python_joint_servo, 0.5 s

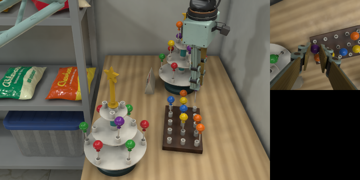R joints 37 72 41 -3 64 -97, 892 -671 156, 0 -6 -100, -87 48 -3, 25. Torso joints 221. Base. Camera 63 -458 704, 82 1 -58, 1 -100 0
arm.servo_j([0.646, 1.264, 0.723, -0.057, 1.121, -1.685])
arm.gripper.move(0.025)
torso.move(0.221)
base.move(0.000, 0.000, 0.000)

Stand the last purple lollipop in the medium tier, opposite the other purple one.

arm.servo_j([0.612, 1.048, 1.068, -0.060, 0.999, -1.399])
arm.gripper.move(0.024)
